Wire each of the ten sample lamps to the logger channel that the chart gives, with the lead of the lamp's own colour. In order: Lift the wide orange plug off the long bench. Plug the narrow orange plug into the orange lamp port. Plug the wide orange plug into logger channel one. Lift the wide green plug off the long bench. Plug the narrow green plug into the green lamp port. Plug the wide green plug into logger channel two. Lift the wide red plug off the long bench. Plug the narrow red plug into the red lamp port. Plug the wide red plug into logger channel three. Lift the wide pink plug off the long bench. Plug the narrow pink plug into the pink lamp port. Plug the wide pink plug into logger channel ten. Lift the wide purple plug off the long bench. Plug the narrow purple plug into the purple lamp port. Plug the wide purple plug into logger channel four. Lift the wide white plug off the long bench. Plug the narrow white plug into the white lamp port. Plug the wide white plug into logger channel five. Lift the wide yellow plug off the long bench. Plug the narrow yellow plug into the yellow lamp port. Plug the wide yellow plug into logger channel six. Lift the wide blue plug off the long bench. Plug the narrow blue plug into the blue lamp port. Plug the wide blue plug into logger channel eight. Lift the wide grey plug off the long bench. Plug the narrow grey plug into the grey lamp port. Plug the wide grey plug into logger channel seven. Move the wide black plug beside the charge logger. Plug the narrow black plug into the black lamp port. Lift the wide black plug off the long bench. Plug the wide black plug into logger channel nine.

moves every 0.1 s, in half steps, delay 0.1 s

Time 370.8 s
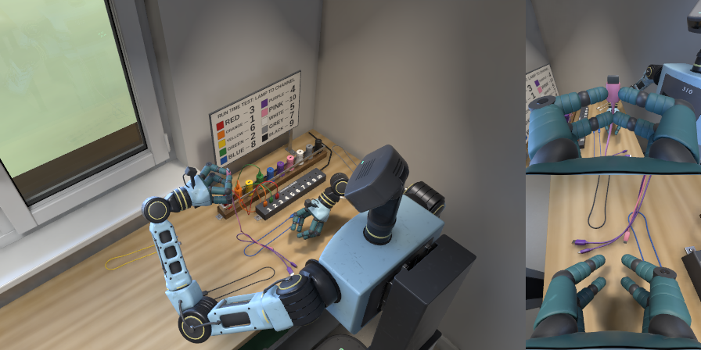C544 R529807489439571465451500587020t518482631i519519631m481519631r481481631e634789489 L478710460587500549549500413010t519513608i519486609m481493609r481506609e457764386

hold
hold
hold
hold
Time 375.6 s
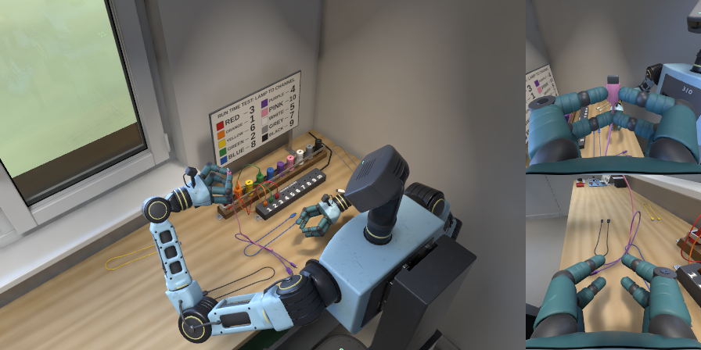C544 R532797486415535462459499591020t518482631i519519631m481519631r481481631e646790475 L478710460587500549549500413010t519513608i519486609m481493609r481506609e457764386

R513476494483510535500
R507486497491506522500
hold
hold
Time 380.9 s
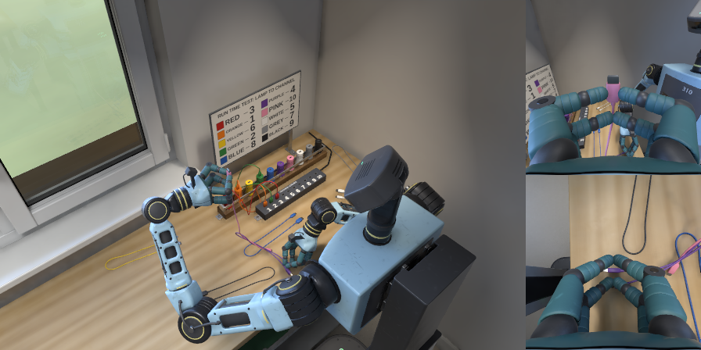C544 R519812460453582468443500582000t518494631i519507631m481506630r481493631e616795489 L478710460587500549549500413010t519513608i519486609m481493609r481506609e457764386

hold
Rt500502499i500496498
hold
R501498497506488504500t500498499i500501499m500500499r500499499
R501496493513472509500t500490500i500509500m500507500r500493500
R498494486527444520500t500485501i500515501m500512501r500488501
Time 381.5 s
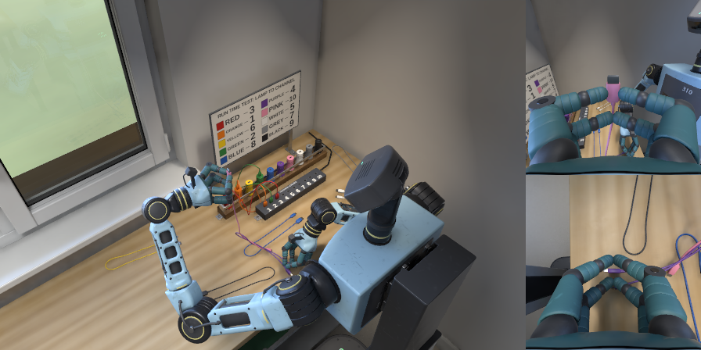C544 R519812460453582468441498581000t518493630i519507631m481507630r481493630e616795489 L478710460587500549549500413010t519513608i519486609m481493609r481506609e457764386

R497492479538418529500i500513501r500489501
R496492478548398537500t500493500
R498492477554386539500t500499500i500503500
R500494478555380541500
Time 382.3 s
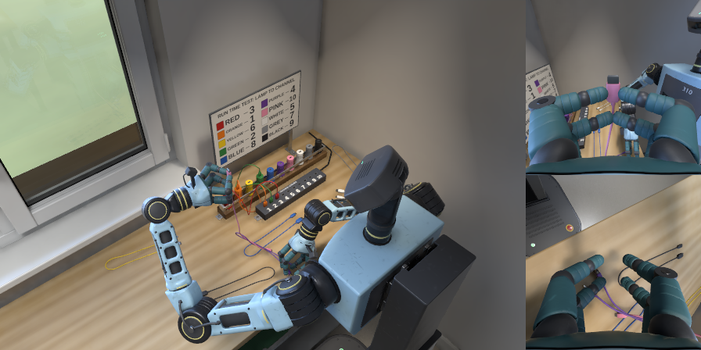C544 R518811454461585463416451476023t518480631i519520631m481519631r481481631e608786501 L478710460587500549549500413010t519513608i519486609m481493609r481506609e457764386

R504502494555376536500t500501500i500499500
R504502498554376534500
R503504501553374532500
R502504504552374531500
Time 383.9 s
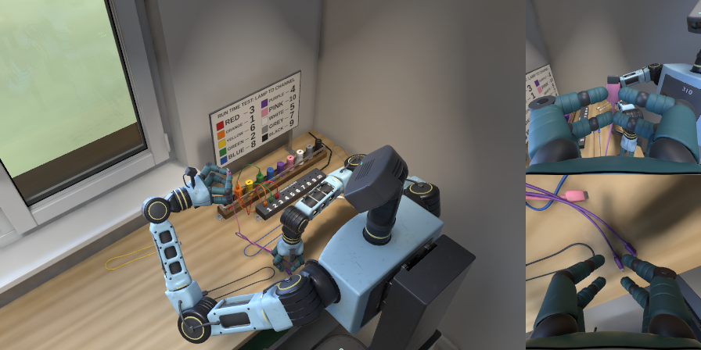C544 R516813461492600497598508517021t518481631i519519631m481519631r481481631e579758513 L478710460587500549549500413010t519513608i519486609m481493609r481506609e457765386

R497498512523428492500
R500498509514458496500
hold
hold
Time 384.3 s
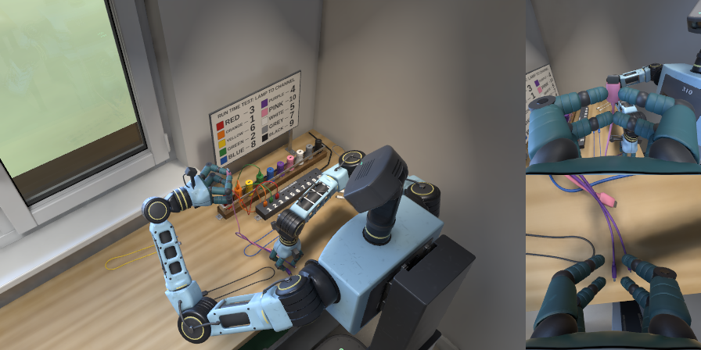C544 R515813463495600507585500553021t518481631i519519631m481519631r481481631e573752511 L478710460587500549549500413010t519513608i519486609m481493609r481506609e457764386

R502500499500498500500
hold
hold
R502506499
R503514501
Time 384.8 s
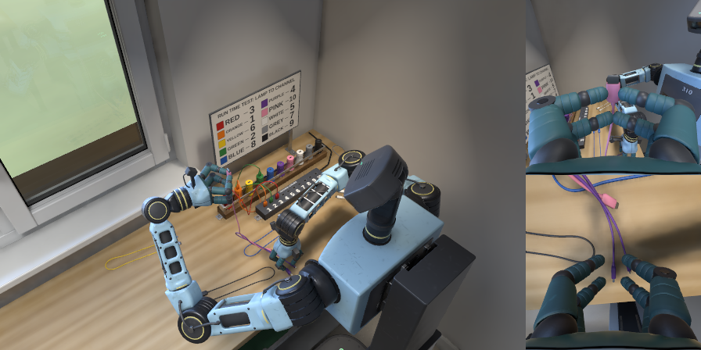C544 R515813463495600508584500555021t518481631i519519631m481519631r481481631e573752511 L478710460587500549549500413010t519513608i519486609m481493609r481506609e457764386

R503526501
R502534504
R501536502
R501532502
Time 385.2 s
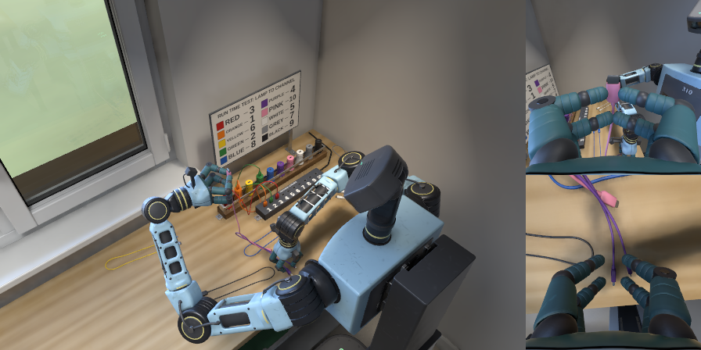C544 R515817463496600507584500555021t518481631i519519631m481519631r481481631e573753511 L478710460587500549549500413010t519513608i519486609m481493609r481506609e457764386

R502524499
R503516501
hold
R503504501
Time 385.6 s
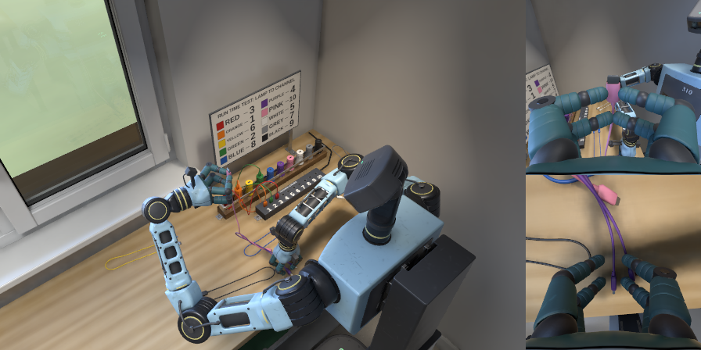C544 R515821464496600507584500555021t518481631i519519631m481519631r481481631e573755510 L478710460587500549549500413010t519513608i519486609m481493609r481506609e457764386

hold
Rt500505500i500494500m500495500r500506500
hold
Rt500505500i500494500m500495500
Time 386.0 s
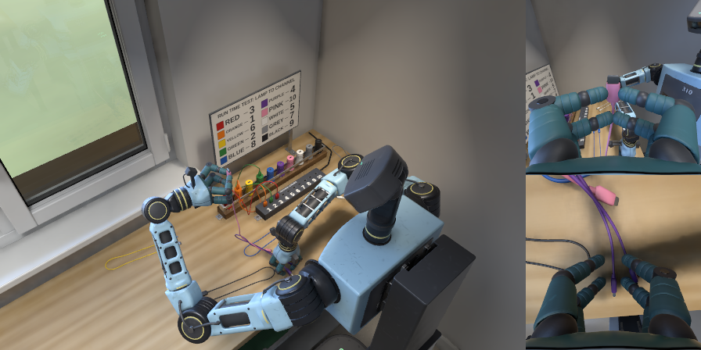C544 R515822464495600507584500555020t518482631i519518631m481518631r481481631e574755510 L478710460587500549549500413010t519513608i519486609m481493609r481506609e457764386

Rt500505500i500494500m500494500r500506500
Rt500505500i500494500m500495500r500506500
Rt500505500i500494500m500495500
Rt500505500i500494500m500494500r500506500
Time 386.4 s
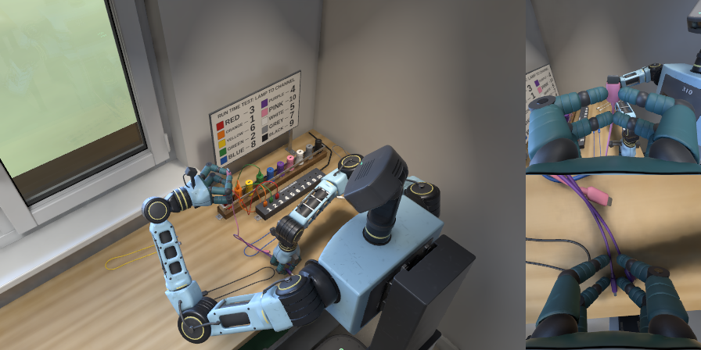C544 R515822464495600507584500555006t518489631i519511632m481512631r481488631e574755510 L478710460587500549549500413010t519513608i519486609m481493609r481506609e457764386

Rt500505500i500494500m500499500r500501500
Rt500506500i500494500r500500499
Rt500506500i500493500m500500499
Rt500507499i500493499
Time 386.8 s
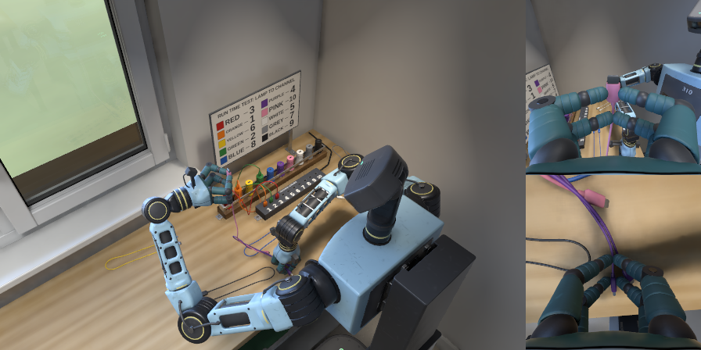C544 R515821464495600507584500555000t518493632i519507632m481511632r481489632e574755510 L478710460587500549549500413010t519513608i519486609m481493609r481506609e457765386

Rt500507497i500489495m500490497r500510497
Rt500512493i500481490m500482493r500518493
Rt500516490i500475485m500476488r500524489
Rt500516491i500476486m500477489
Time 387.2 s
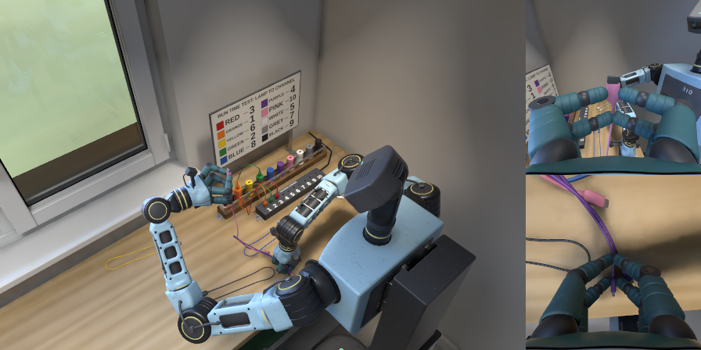C544 R515822464495600508584500555000t518494633i519506633m481510632r481490631e574755510 L478710460587500549549500413010t519513608i519486609m481493609r481506609e457765386

hold
hold
L502496499
L502494499
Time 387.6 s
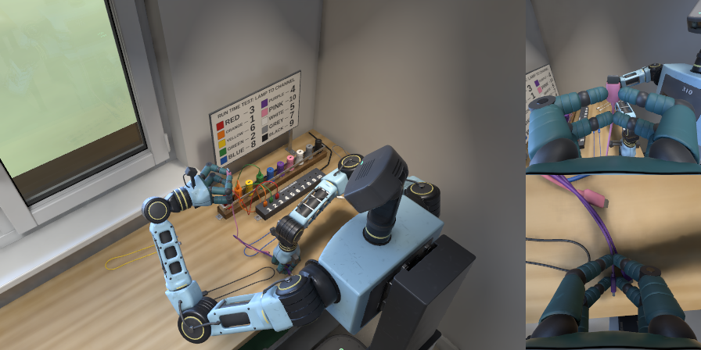C544 R515822464496600507584500555000t518494632i519505633m481509632r481491631e574755510 L478710460587500549549500413010t519513608i519486609m481493609r481506609e457764386

L501490497
L503486496
L502482495
L501476493
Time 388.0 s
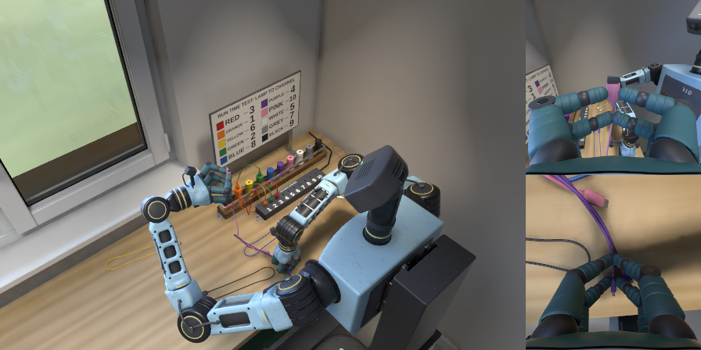C544 R515822464496600507584500555000t518494632i519505633m481509632r481491632e574755510 L478709460587500549549500413010t519513608i519486609m481493609r481506609e456764387

L498470490
L497464488
L495458489
L496454486
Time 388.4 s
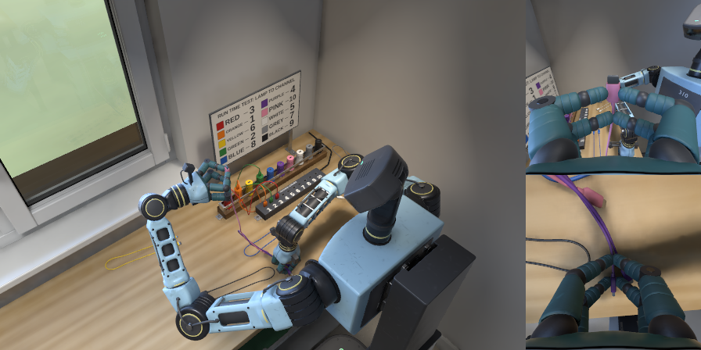C544 R515822464496600507584500555000t518494632i519505633m481509632r481491632e574755510 L477705459587500549549500413010t519513608i519486609m481493609r481506609e455761387

L495448485
L494442483
L493436481
L492432479e487452510
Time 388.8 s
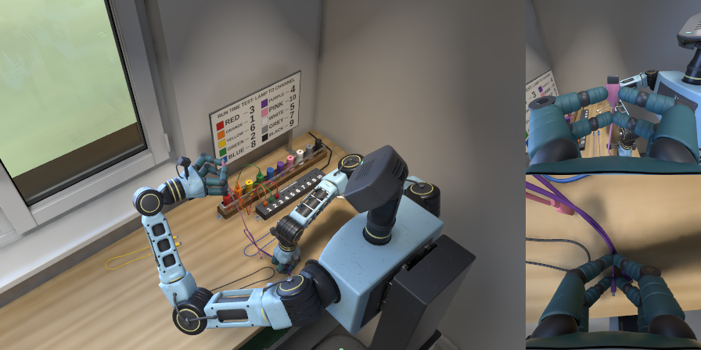C544 R515822464496600507584500555000t518494632i519505633m481509632r481491632e574755510 L476697456587500549549500413010t519513608i519486609m481493609r481506609e454757389

L492430479e487448510
L492428479
L491428480
L491428480
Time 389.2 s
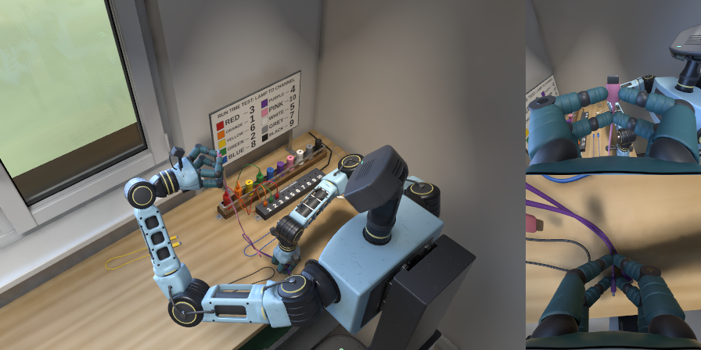C544 R515822464496600507584500555000t518494632i519505633m481509632r481491632e574755510 L474687453587500549549500413010t519513608i519486609m481493609r481506609e452749391

L491428480
L492428479
L492428479
L492428479
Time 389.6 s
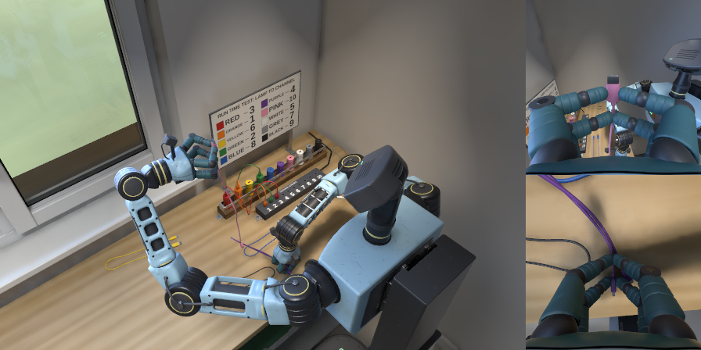C544 R515822464496600507584500555000t518494632i519505633m481509632r481491632e574755510 L471676450587500549549500413010t519513608i519486609m481493609r481506609e451740393

L492428479
L492428479
L492430479
L493434481
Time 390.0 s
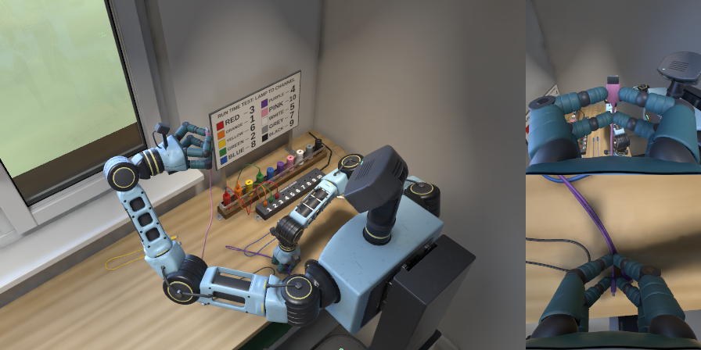C544 R515822464496600507584500555000t518494632i519505633m481509632r481491632e574755510 L469665447587500549549500413010t519513608i519486609m481493609r481506609e451731396

L496440482
L497446484
L496452486
L496456486
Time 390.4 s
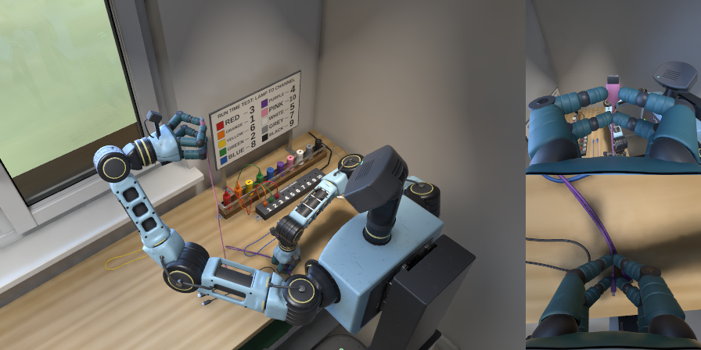C544 R515822464496600507584500555000t518494632i519505633m481509632r481490632e574755510 L468655444587500549549500413010t519513608i519486609m481493609r481506609e453721398

L498462487
L499466489
L501472493
L502478495
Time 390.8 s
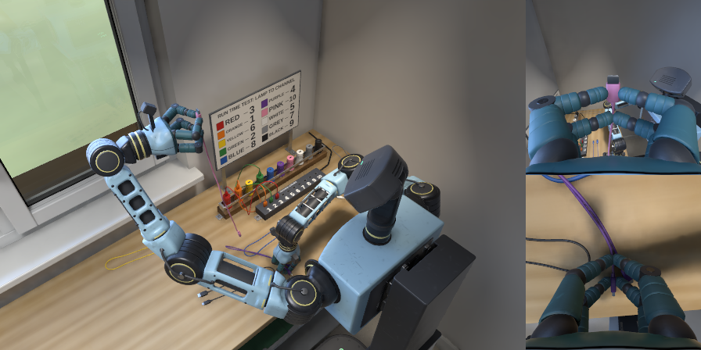C544 R515822464496600507584500555000t518494632i519505633m481509632r481490632e574755510 L467649442587500549549500413010t519513608i519486609m481493609r481506609e455714398

L503484496
L503488496
hold
hold
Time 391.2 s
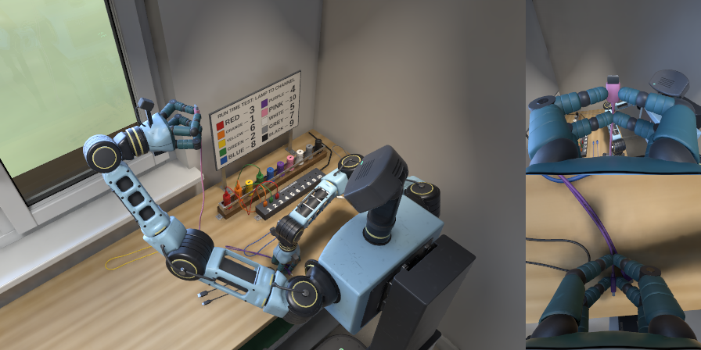C544 R515822464496600507584500555000t518494632i519505633m481509632r481490632e574755510 L466646442587500549549500413010t519513608i519486609m481493609r481506609e456710398

hold
hold
hold
hold
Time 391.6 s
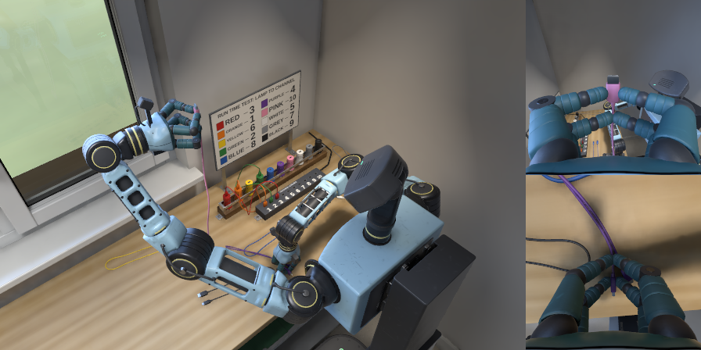C544 R515822464496600507584500555000t518494632i519505633m481509632r481490632e574755510 L466646442587500549549500413010t519513608i519486609m481493609r481506609e456710398

L504500500
hold
hold
hold
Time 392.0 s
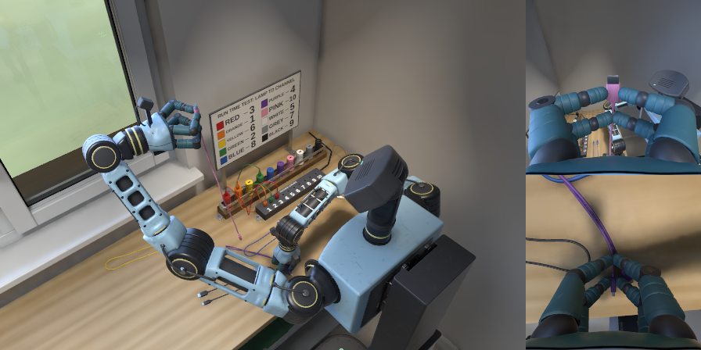C544 R515822464496600507584500555000t518494632i519505633m481509632r481490632e574755510 L466646442587500549549500413010t519513608i519486609m481493609r481506609e456710398

hold
hold
hold
hold
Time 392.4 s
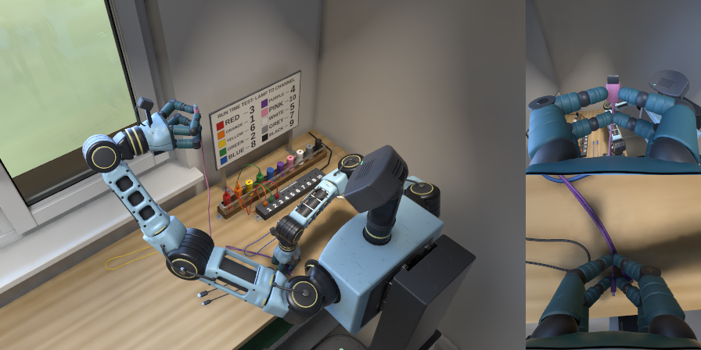C544 R515822464496600507584500555000t518494632i519505633m481509632r481490632e574755510 L466646442587500549549500413010t519513608i519486609m481493609r481506609e456710398

hold
hold
hold
hold
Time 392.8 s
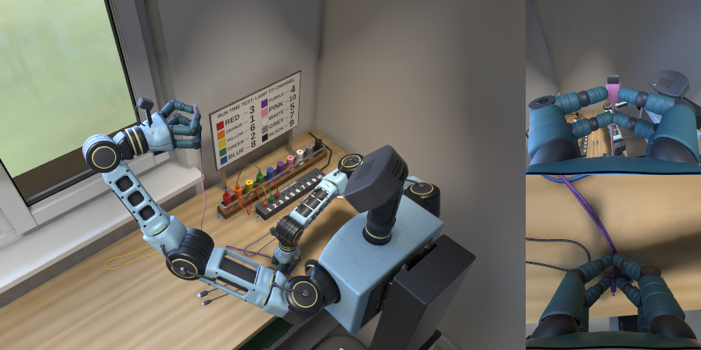C544 R515822464496600507584500555000t518494632i519505633m481509632r481490632e574755510 L466646442587500549549500413010t519513608i519486609m481493609r481506609e456710398

hold
hold
hold
hold
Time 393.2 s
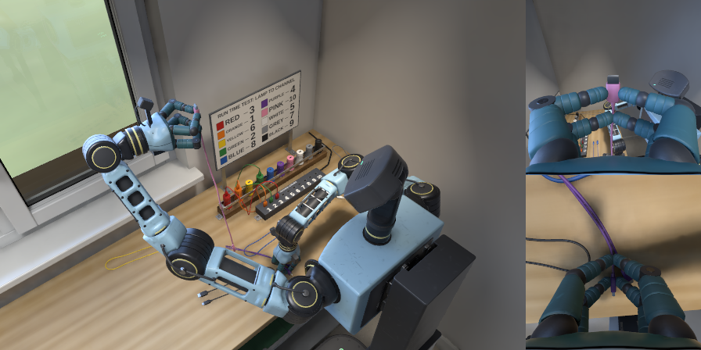C544 R515822464496600507584500555000t518494632i519505633m481509632r481490632e574755510 L466646442587500549549500413010t519513608i519486609m481493609r481506609e456710398

hold
hold
hold
hold
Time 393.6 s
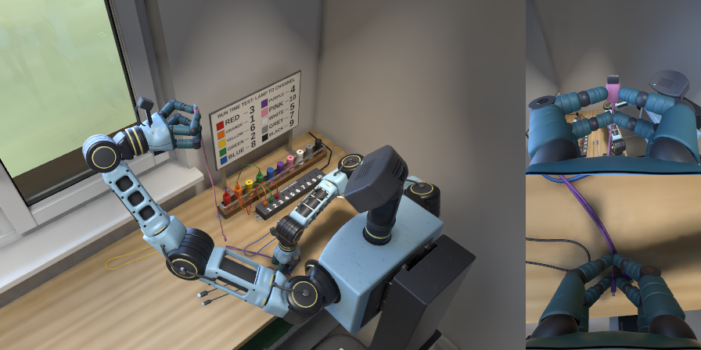C544 R515822464496600507584500555000t518494632i519505633m481509632r481490632e574755510 L466646442587500549549500413010t519513608i519486609m481493609r481506609e456710398

hold
hold
hold
hold
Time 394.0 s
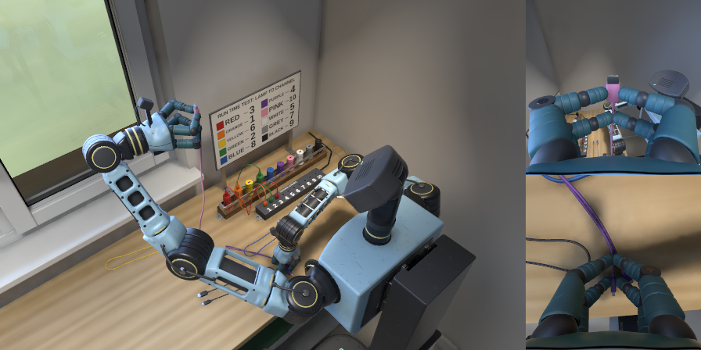C544 R515822464496600507584500555000t518494632i519505633m481509632r481490632e574755510 L466646442587500549549500413010t519513608i519486609m481493609r481506609e456710398

hold
hold
hold
hold
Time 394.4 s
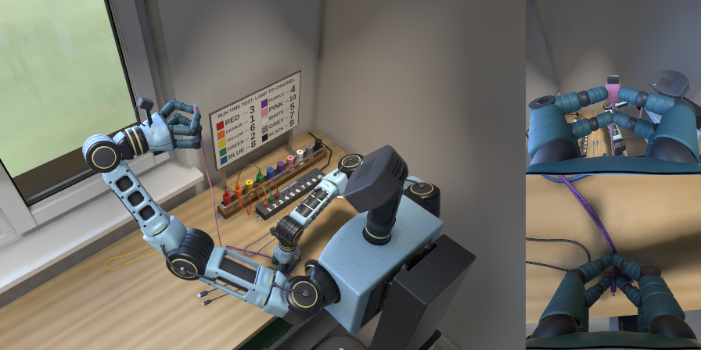C544 R515822464496600507584500555000t518494632i519505633m481509632r481490632e574755510 L466646442587500549549500413010t519513608i519486609m481493609r481506609e456710398

hold
hold
hold
hold
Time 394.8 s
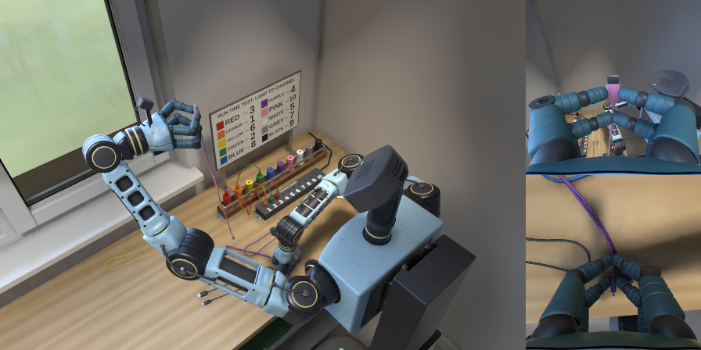C544 R515822464496600507584500555000t518494632i519505633m481509632r481490632e574755510 L466646442587500549549500413010t519513608i519486609m481493609r481506609e456710398

hold
hold
hold
hold
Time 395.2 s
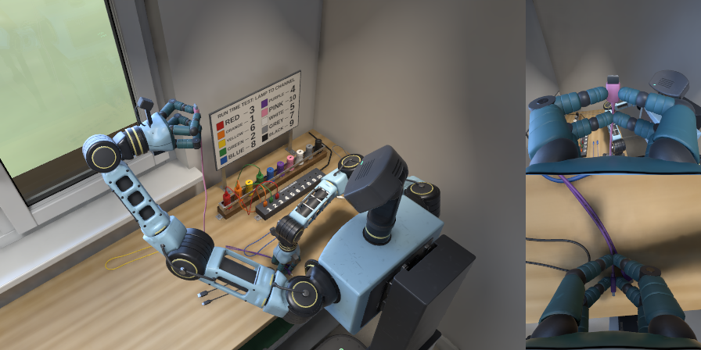C544 R515822464496600507584500555000t518494632i519505633m481509632r481490632e574755510 L466646442587500549549500413010t519513608i519486609m481493609r481506609e456710398

Rr500522489
Rt500510495i500484490m500484492r500516492
Rt500498498i500499496m500497497r500503497
Rt500489499i500511498m500508499r500493499
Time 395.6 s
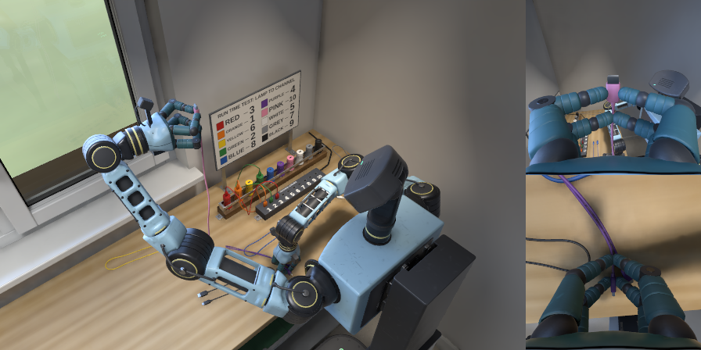C544 R515822464496600507584500555000t518494632i519505633m481509632r481490632e574755510 L466646442587500549549500413010t519513608i519486609m481493609r481506609e456710398

Rt500487500i500513499m500510500r500491500
Ri500513500m500510500r500491500
Ri500507500m500506500r500494500
Ri500503500m500502500
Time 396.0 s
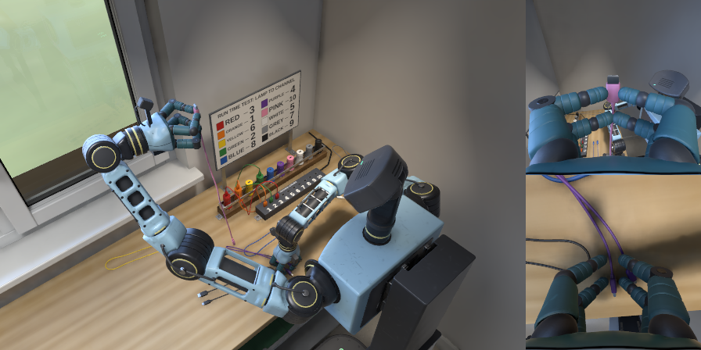C544 R515822464495600507584500555017t518483631i519516631m481517631r481483631e574755510 L466646442587500549549500413010t519513608i519486609m481493609r481506609e456710398

Rr500499500
R504494498r500501500
R504488498m500499500
R502484499
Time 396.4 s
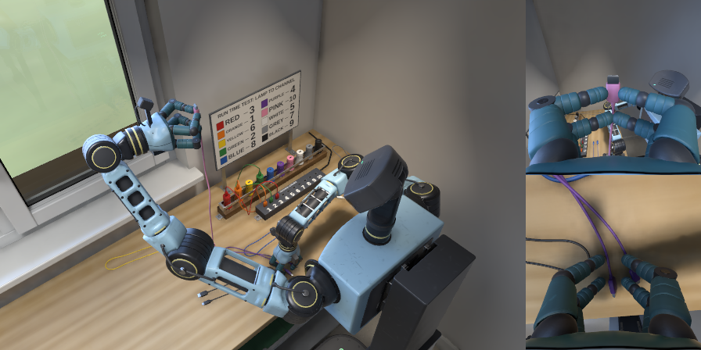C544 R515822464495600507584500555021t518481631i519519631m481519631r481480631e574755510 L466646442587500549549500413010t519513608i519486609m481493609r481506609e456710398

R502484499
R502488499
hold
R503496501
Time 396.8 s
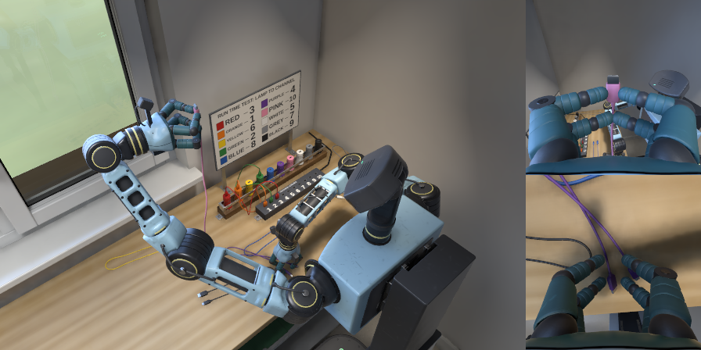C544 R515819464495600507584500555021t518481631i519519631m481519631r481481631e573754510 L466646442587500549549500413010t519513608i519486609m481493609r481506609e456710398

hold
hold
hold
hold
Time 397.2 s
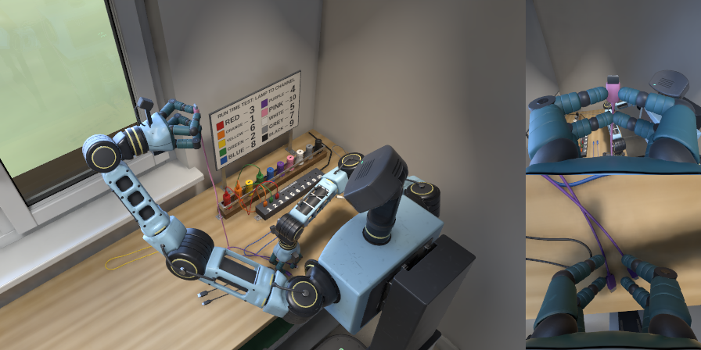C544 R515819464495600507584500555021t518481631i519519631m481519631r481481631e574754511 L466646442587500549549500413010t519513608i519486609m481493609r481506609e456710398

hold
hold
hold
hold
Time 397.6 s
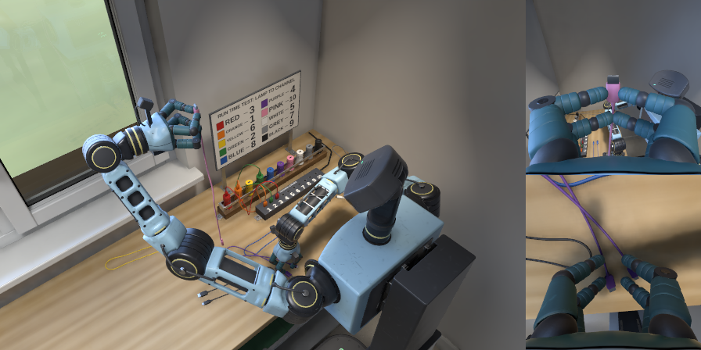C544 R515819464495600507584500555021t518481631i519519631m481519631r481481631e574754511 L466646442587500549549500413010t519513608i519486609m481493609r481506609e456710398

hold
hold
hold
hold
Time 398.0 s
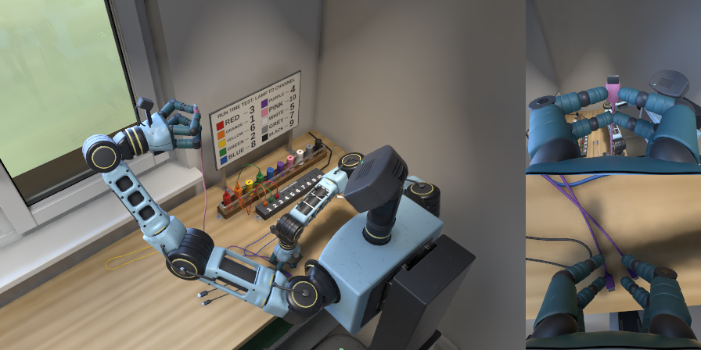C544 R515819464495600507584500555021t518481631i519519631m481519631r481481631e574754511 L466646442587500549549500413010t519513608i519486609m481493609r481506609e456710398

hold
hold
hold
hold
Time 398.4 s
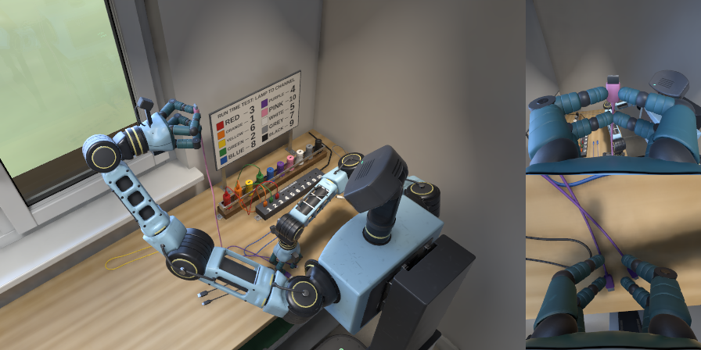C544 R515819464495600507584500555021t518481631i519519631m481519631r481481631e574754511 L466646442587500549549500413010t519513608i519486609m481493609r481506609e456710398

hold
hold
hold
hold
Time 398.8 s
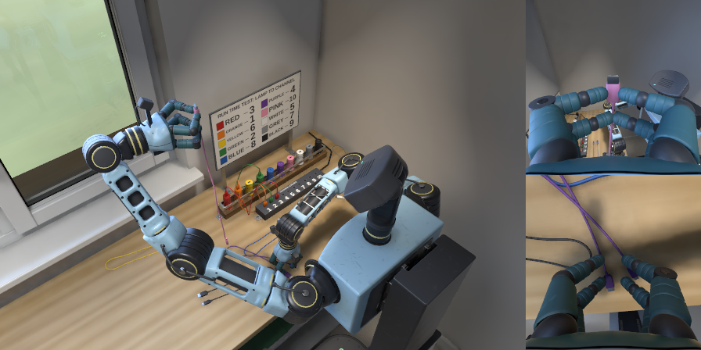C544 R515819464495600507584500555021t518481631i519519631m481519631r481481631e574754511 L466646442587500549549500413010t519513608i519486609m481493609r481506609e456710398

hold
hold
hold
hold
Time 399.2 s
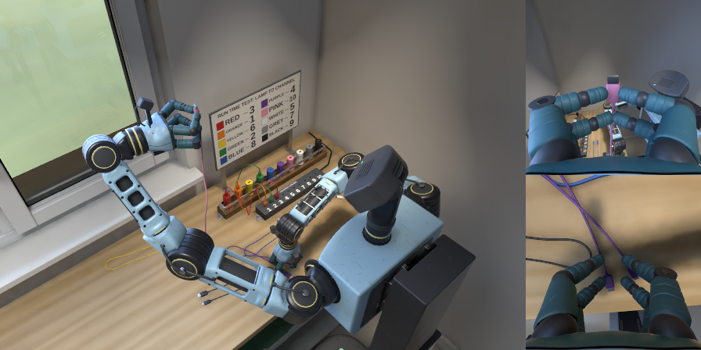C544 R515819464495600507584500555021t518481631i519519631m481519631r481481631e574754511 L466646442587500549549500413010t519513608i519486609m481493609r481506609e456710398

hold
hold
hold
hold
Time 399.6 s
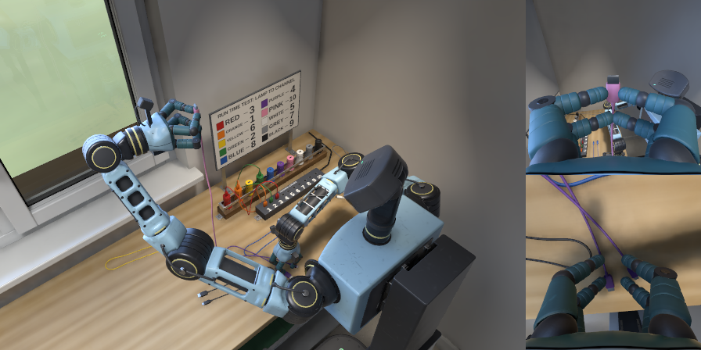C544 R515819464495600507584500555021t518481631i519519631m481519631r481481631e574754511 L466646442587500549549500413010t519513608i519486609m481493609r481506609e456710398

hold
hold
hold
hold
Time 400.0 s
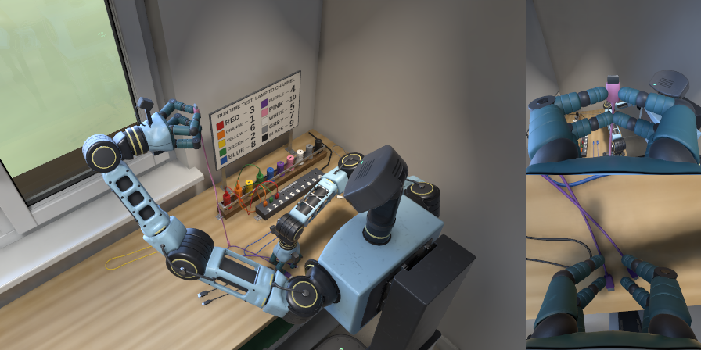C544 R515819464495600507584500555021t518481631i519519631m481519631r481481631e574754511 L466646442587500549549500413010t519513608i519486609m481493609r481506609e456710398

hold
hold
hold
hold
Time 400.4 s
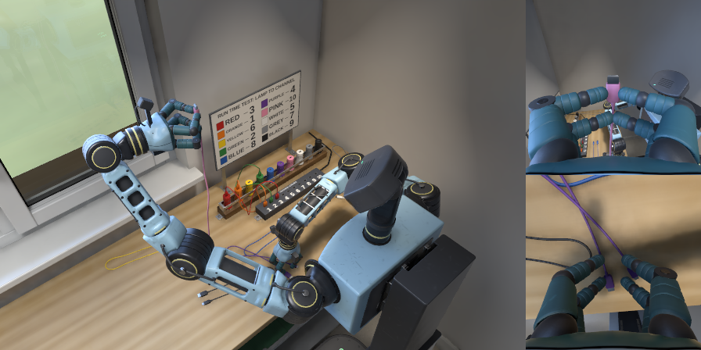C544 R515819464495600507584500555021t518481631i519519631m481519631r481481631e574754511 L466646442587500549549500413010t519513608i519486609m481493609r481506609e456710398

hold
hold
hold
hold
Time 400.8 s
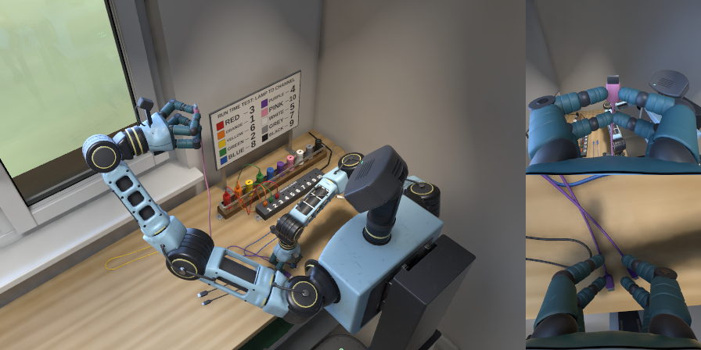C544 R515819464495600507584500555021t518481631i519519631m481519631r481481631e574754511 L466646442587500549549500413010t519513608i519486609m481493609r481506609e456710398

hold
hold
hold
R504490498
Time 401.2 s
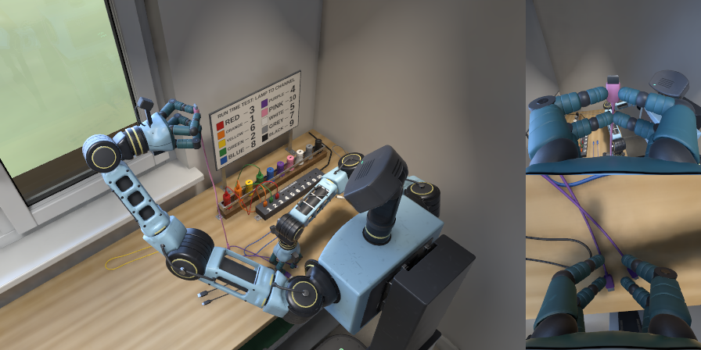C544 R515819464495600507584500555021t518481631i519519631m481519631r481481631e574754511 L466646442587500549549500413010t519513608i519486609m481493609r481506609e456710398

R504478498
R502458499
R503442501498504501500
R509438509492516502500
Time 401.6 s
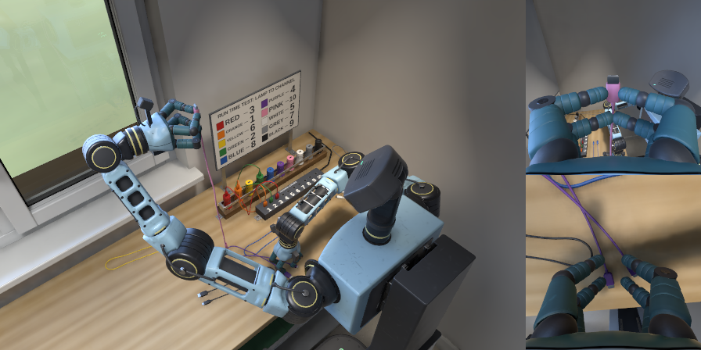C544 R515816463495600507584500555021t518481631i519519631m481518631r481482631e573753511 L466646442587500549549500413010t519513608i519486609m481493609r481506609e456710398

R519444517481534502500
R532462531466558503500
R542480542454580502500
R552496549446598499500
